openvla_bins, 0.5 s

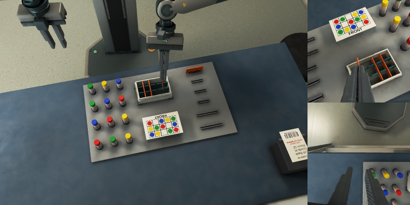R -334 -205 909, 0 42 91, 100 -6 2, 28. L 36 -103 1008, -2 82 58, -100 -5 3, 1. Base. Camera 1791, 0 -42 -91

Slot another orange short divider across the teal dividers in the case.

127 128 128 128 128 128 56 115 138 142 129 112 94 0 128 128 128
